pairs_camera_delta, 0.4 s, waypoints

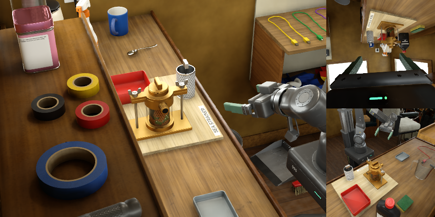R 215 -29 1424, -56 -10 82, -77 41 -48, 110. Base. Camera 1959, -3 -80 -59

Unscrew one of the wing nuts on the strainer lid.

position x=+0 y=+2 z=-2 rotation rx=+0.1 ry=+0.0 rz=+0.0 | base forward=-5 left=-13 turn_left=+0.0
